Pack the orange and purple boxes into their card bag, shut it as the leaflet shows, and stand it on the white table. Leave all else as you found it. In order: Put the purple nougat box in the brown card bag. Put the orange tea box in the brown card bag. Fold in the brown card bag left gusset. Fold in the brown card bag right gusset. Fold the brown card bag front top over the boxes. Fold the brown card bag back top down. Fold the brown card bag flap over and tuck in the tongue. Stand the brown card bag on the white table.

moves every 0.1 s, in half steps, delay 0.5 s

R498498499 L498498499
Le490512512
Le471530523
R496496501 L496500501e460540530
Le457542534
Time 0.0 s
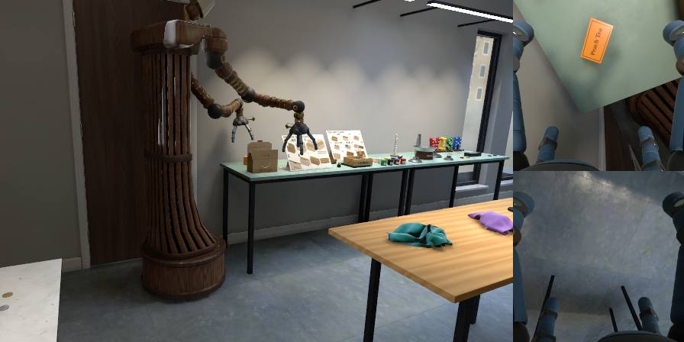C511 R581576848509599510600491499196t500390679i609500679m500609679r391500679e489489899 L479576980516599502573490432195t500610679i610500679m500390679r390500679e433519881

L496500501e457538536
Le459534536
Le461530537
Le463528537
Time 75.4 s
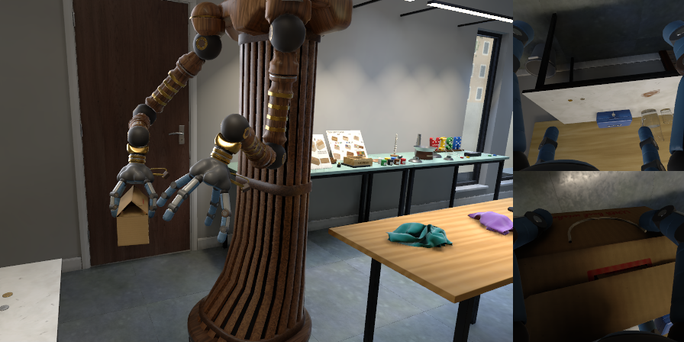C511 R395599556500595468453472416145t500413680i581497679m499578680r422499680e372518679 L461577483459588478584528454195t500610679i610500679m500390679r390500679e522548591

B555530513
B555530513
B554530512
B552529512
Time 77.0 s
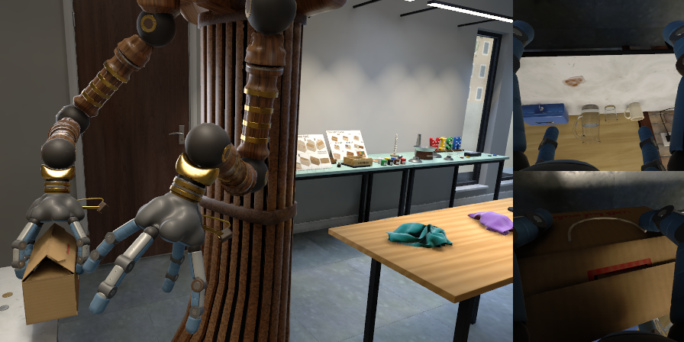C511 R382599451504595469465472411145t500413680i581497679m499578680r422499680e342518570 L457577387462589473590528466195t500610679i610500679m500390679r390500679e503548503

R496498498
R471504478
R442510453i481507499
R429514445500498500500
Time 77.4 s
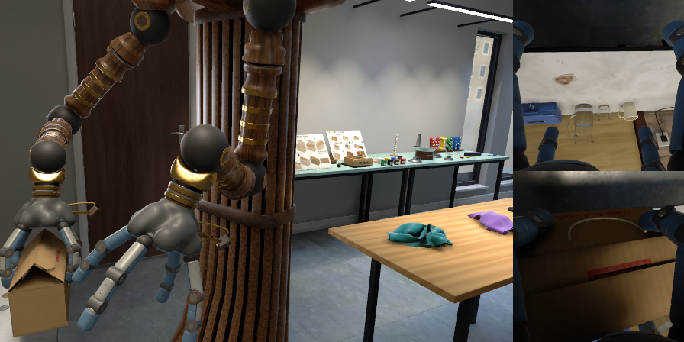C511 R381599442505595469466472410145t500413680i581497679m499578680r422499680e340518560 L457577379462589473590528467195t500610679i610500679m500390679r390500679e501548496

R429512445
R429512448497498501500e485482456
R435516450e487482457
R452526465
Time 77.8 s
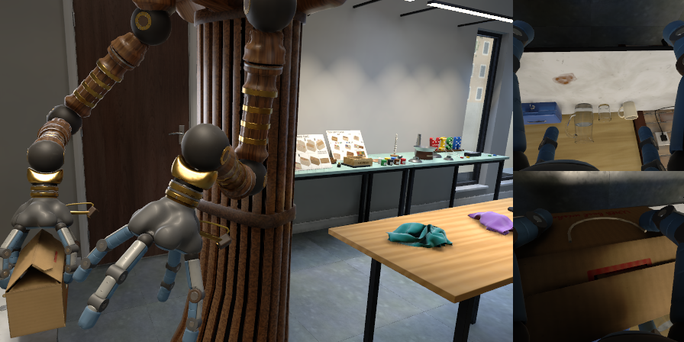C511 R379599440505595468465472411145t500413680i581497679m499578680r422499680e340518559 L457577380462588473590528467195t500610679i610500679m500390679r390500679e501548496

R473536481497500501500
R492538494
R500534500
R503526503
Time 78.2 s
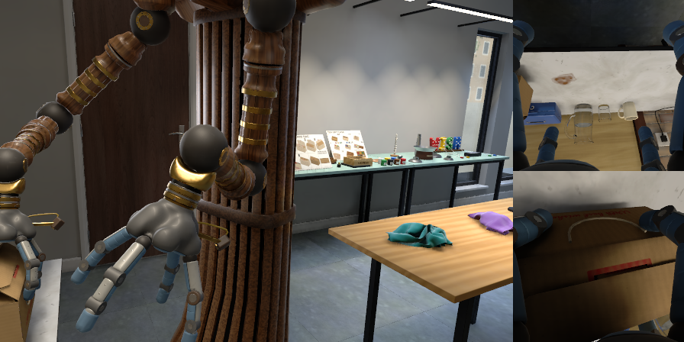C511 R363603428506595469467472410145t500413680i581498679m499578680r422499680e337514549 L457577379462589473590528467195t500610679i610500679m500390679r390500679e501548495

R501516503
R504508502
hold
hold
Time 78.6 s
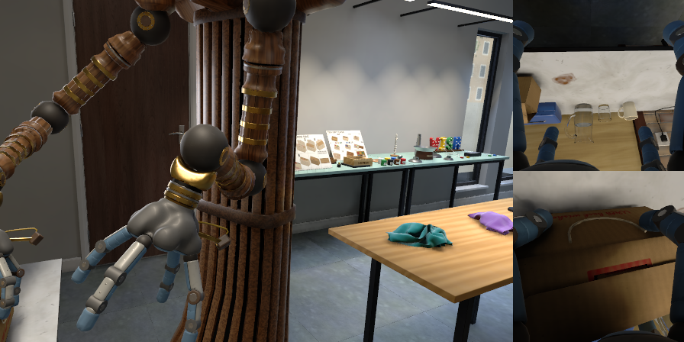C511 R355611422506595468467471410145t500413680i581498679m498578680r422499680e338515544 L457577379462588473590528467195t500610679i610500679m500390679r390500679e501548496

Rt500505500i491503500m504494500r504496500
Rt500499500i500500501m500499500r500500501
Ri501500500m500501500r499500500
Rt500498500i502500500m501502500r498499500
